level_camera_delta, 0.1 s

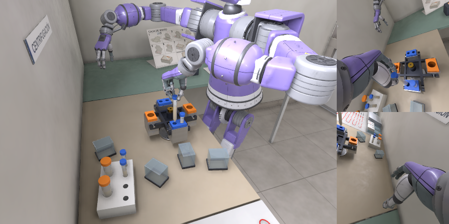R -316 404 1045, 0 100 0, -27 0 -96, 81, tips 15 -1 125, 24 95 126, 6 95 125, -10 40 66. L 24 397 688, 1 100 0, 76 0 -65, 14, tips 15 -30 124, 24 -60 125, 6 -59 125, -10 -43 56. Base. Camera 657, 0 56 83, 100 0 0

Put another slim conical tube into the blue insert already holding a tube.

R500500500t500500500i500500500m500500500r500500500 L500510499500500500486t501487496i498507498m500506498r500501501 B500500500
